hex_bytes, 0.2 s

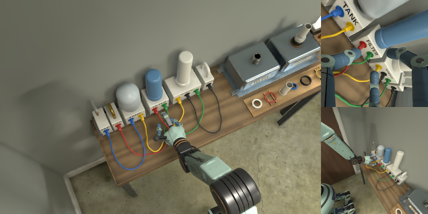R 12 1242 424, -38 48 79, 68 -44 59, 51, tips 0 -35 147, 28 16 147, -29 16 147. Base. Camera 1414, 0 93 36, 100 1 0

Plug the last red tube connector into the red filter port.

8D687469689670880A2B18006D07FD9088948057048957FE800800800
